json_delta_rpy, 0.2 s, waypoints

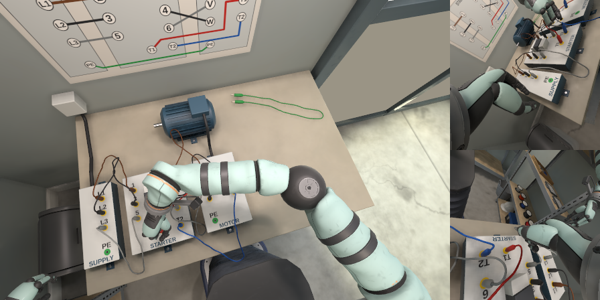R 370 220 138, 0 0 -100, -68 73 0, 0, tips 37 62 83, 17 36 63, 5 34 70. L 300 480 177, 1 0 -100, -88 48 0, 10, tips 13 -23 104, 13 -55 106, 6 -37 62. Base. Camera 331 86 781, 30 -14 -94, -27 -96 6

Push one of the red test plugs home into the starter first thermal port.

{"right": {"position": {"x": 0.0, "y": 0.1, "z": 0.0}, "thumb": {"thumb_x": -7.8, "thumb_y": -5.8, "thumb_z": 3.0}, "index": {"index_x": -0.3, "index_y": -0.7, "index_z": -7.1}, "middle": {"middle_x": 0.4, "middle_y": -1.5, "middle_z": -11.8}}, "left": {"position": {"x": -0.1, "y": -0.1, "z": 0.1}, "thumb": {"thumb_x": -0.1, "thumb_y": -0.1, "thumb_z": 0.0}, "index": {"index_x": 0.0, "index_y": 0.2, "index_z": 0.0}, "middle": {"middle_x": 0.0, "middle_y": -0.1, "middle_z": 0.2}}}
